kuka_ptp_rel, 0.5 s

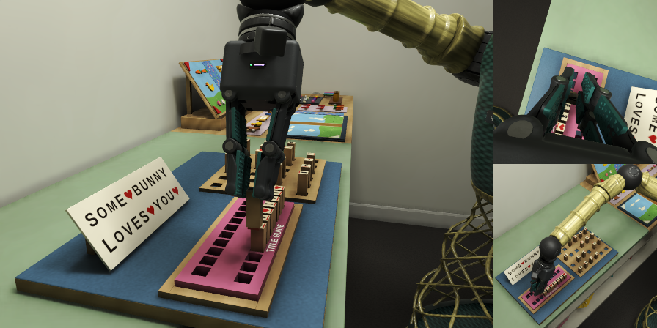R joints 111 0 72 75 -66 -54 5, 798 335 900, 17 39 -90, 91 -42 -2, 15. Torso joints 460. Camera 866 703 1036, -16 -94 -30, -99 16 1

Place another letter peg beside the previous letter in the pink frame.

PTP_REL {A1 -1.74, A2 -0.32, A3 -2.08, A4 1.29, A5 -2.59, A6 2.99, A7 1.51}
GRIP(8.3)
SET_torso({t1 1.4})
